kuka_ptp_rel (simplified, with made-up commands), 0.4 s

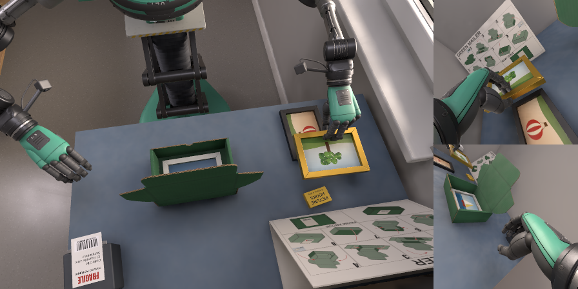R joints 50 66 -35 102 96 -49 -26, 566 -243 972, 24 23 -94, 66 67 34, 29, tips 15 25 124, 21 69 125, 4 69 125, -12 70 121, -28 72 109. L joints 14 67 2 106 57 -54 17, 559 424 939, 24 0 -97, -97 0 -24, 11, tips 15 -31 124, 24 -57 126, 7 -57 125, -10 -43 56, -22 -42 51. Torso joints 226. Base. Camera 844 66 1626, -40 6 -92, 15 99 0

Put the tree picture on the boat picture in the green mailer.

R: PTP_REL {A1 -0.05, A2 0.07, A3 0.04, A4 0.05, A5 0.06, A6 0.03, A7 -0.02}
R: GRIP(29.1)
L: PTP_REL {A1 -2.50, A2 -1.92, A3 -0.23, A4 15.94, A5 -11.79, A6 -7.00, A7 15.36}
L: GRIP(0.0)
L: SET_thumb({thumb_x 1.6, thumb_y 1.0, thumb_z 0.4})
L: SET_middle({middle_x 0.3, middle_y 1.3, middle_z -0.7})
